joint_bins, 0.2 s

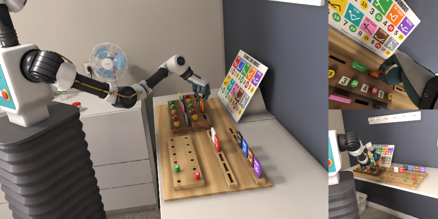R joints 46 16 59 -14 -80 45, 611 -458 1030, -1 1 -100, 57 -82 -1, 3, tips 15 37 125, 25 54 126, 7 56 125, -10 43 56, -22 41 51. Torso joints 457. Base. Camera -556 -1158 1574, 71 58 -39, 58 -80 -12

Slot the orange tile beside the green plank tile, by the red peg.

128 127 124 127 131 130 0 128 128 128 128 128 128 128 128 128 128 128 128 128 128 128 128 128 128 128
